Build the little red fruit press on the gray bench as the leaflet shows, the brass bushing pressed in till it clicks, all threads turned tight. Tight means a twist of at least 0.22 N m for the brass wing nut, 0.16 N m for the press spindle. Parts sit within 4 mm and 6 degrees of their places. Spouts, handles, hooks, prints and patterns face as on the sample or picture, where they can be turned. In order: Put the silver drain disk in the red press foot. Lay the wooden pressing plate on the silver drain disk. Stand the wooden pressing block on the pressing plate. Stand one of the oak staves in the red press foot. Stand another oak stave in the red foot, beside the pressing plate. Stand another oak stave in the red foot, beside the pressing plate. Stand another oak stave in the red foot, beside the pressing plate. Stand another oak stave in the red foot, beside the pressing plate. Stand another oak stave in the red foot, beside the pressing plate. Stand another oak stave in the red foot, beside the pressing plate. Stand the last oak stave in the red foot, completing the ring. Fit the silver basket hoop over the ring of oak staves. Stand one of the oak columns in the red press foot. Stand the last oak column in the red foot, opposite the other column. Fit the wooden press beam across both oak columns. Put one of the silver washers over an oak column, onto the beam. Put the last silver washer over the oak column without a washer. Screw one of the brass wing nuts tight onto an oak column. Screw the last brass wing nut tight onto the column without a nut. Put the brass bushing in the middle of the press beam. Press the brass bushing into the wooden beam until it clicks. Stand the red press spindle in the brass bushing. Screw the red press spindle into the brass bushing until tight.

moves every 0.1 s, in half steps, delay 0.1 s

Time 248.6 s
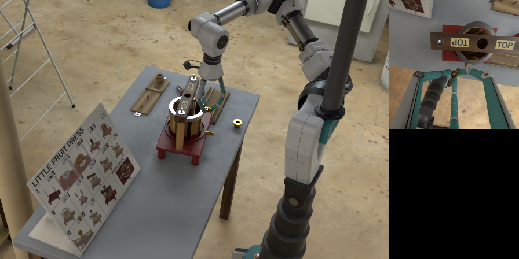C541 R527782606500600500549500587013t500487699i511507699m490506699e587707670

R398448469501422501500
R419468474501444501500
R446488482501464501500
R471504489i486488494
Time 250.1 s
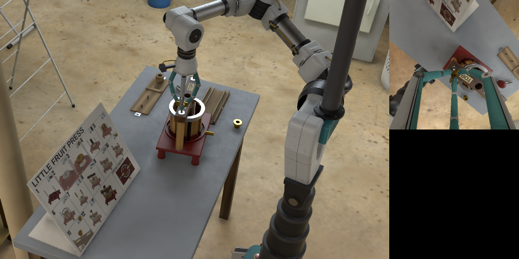C541 R510778601499600500509500600013t500487699i512506699m490506699e575708663

R500508494
R502512496m513490494
R502514496
R501514499
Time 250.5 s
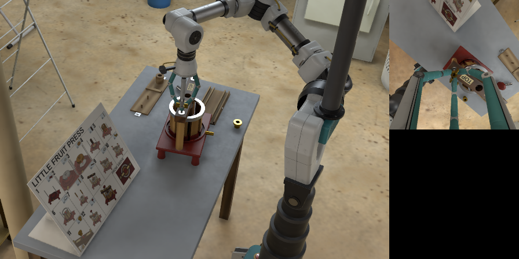C541 R510779601499600500507500600013t500487699i512506699m490506699e575709663

R500498497
hold
R500490494
hold
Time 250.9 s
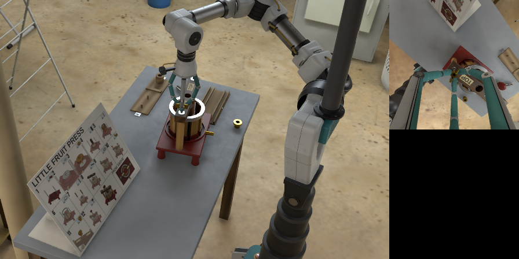C541 R510780601499600500507500600013t500487699i512506699m490506699e575709663

hold
hold
hold
R502500496
R502504496
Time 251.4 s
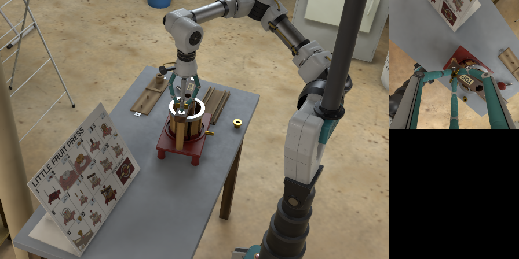C541 R510780601499600500507500600013t500487699i512506699m490506699e574709663

R502510496
R502512496
Ri485489493m512489495
hold
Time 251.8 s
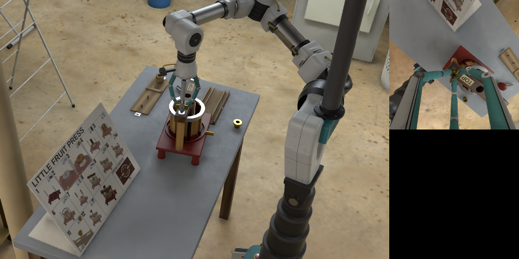C541 R511781601499600500507500600013t500487699i512506699m490506699e574710663

hold
hold
R500502494
R500506494
R500508494
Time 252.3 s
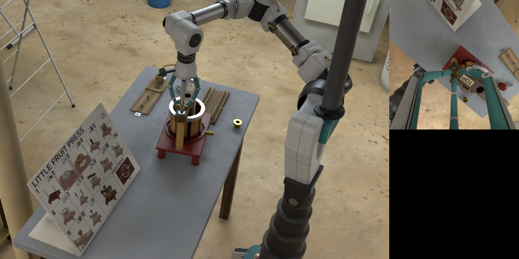C541 R510782601499600500507500600013t500487699i511507699m489506699e574710663

Ri485488493m514491494
hold
hold
R500500494500548500500
